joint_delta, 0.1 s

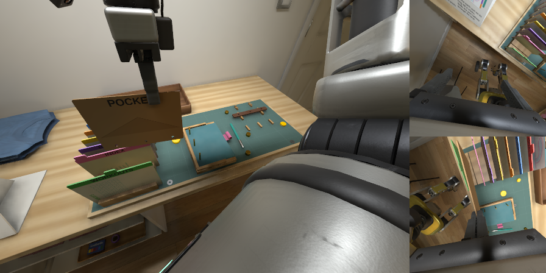R joints 148 39 -120 114 -43 81 -3, 333 -131 290, -2 9 -100, 90 -43 -6, 1. L joints 157 56 -115 112 135 -107 54, 298 249 363, 0 0 -100, 0 -100 0, 110. Torso joints 356. Base. Head -41 48. Camera 99 -52 428, 51 -45 -74, -66 -75 0

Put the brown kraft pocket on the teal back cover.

R483627493536508493539499 L500500500502499501501500 T501 B500500500
